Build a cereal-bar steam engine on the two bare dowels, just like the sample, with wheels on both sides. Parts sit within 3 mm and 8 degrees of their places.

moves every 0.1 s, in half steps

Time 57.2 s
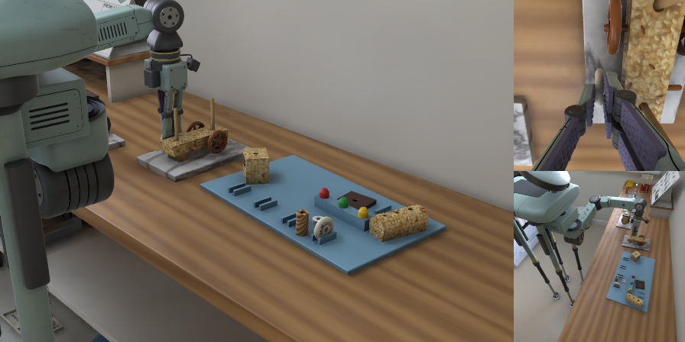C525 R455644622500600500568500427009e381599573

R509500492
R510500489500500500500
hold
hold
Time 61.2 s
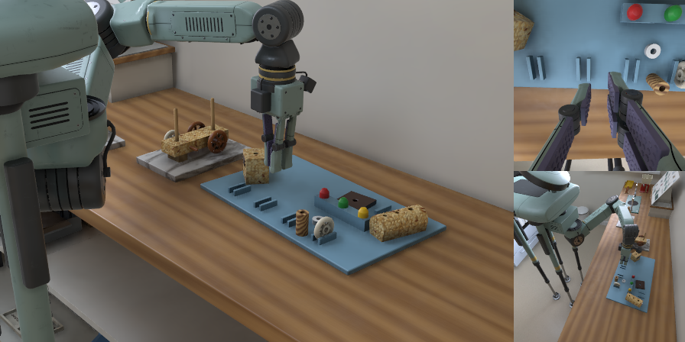C525 R513633549499600500564501423018e431583584

R563516422499502498500e598518501
R560516424e595520496
R552516435499502498500e579510489
R542514448
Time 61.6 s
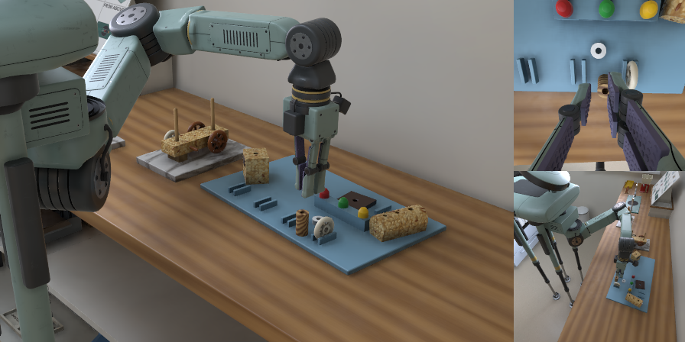C525 R526637533499600500563500422018e451585582

R532518460
R526526469
R516528479499502498500
R507524492
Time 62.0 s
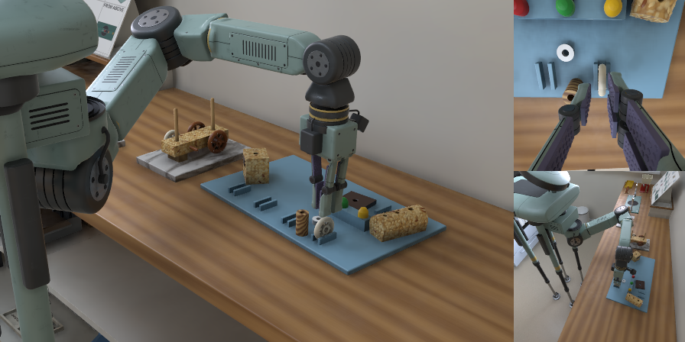C525 R532642526500600500562500422018e459586580

R501514497
R500504500500500500500
R500500500
hold
R500502500
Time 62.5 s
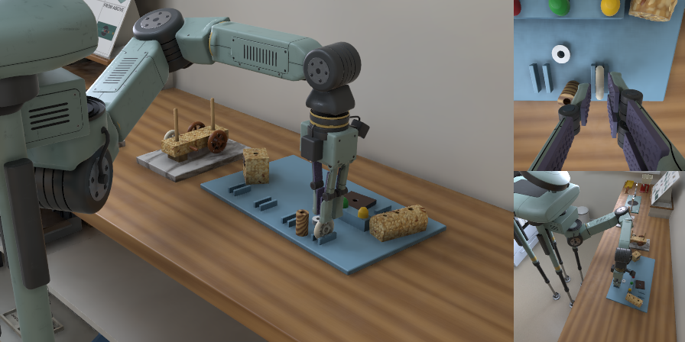C525 R532644525500600500562500422018e460586580

R500508500
R500514500
R500516500
R500514500
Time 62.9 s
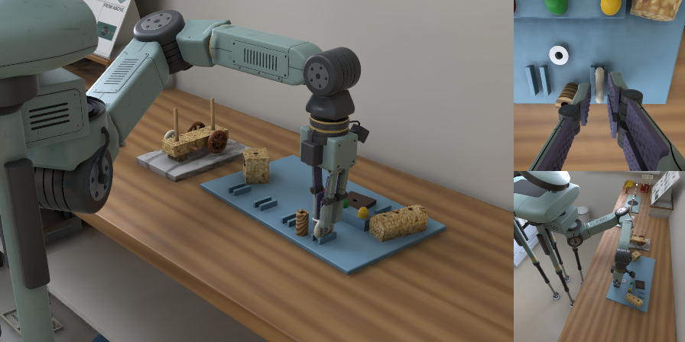C525 R532646525500600500562500422018e460588580

hold
hold
R500500500500500500490
hold
